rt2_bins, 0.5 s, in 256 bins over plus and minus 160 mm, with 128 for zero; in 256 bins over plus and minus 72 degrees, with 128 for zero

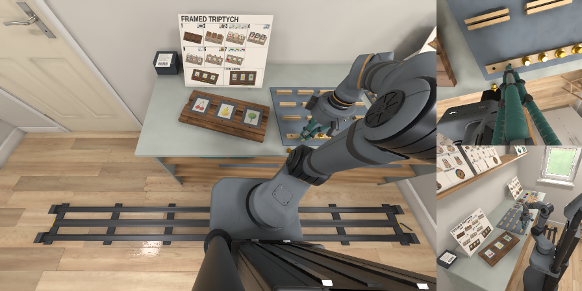R 332 -180 42, 0 0 -100, 52 -85 0, 13. Base. Camera 4 171 564, 46 1 -89, 3 -100 0

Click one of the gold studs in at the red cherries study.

0 144 155 160 128 128 128 242 128 128 128
